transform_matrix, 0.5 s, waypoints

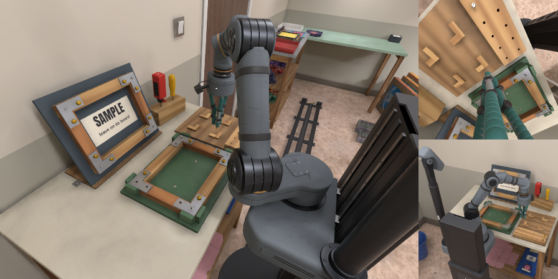R 406 -202 89, 0 0 -100, -99 -11 0, 11. Base. Camera 124 487 582, 32 -72 -62, -89 -46 7
matrix: 0.107 -0.994 -0.002 0.406 -0.994 -0.107 -0.004 -0.202 0.003 0.002 -1.000 0.089; gripper: 0.011
base: 0.000 0.000 0.000

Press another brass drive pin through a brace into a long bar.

matrix: 0.108 -0.994 0.002 0.494 -0.994 -0.108 0.001 -0.087 -0.001 -0.002 -1.000 0.087; gripper: 0.000
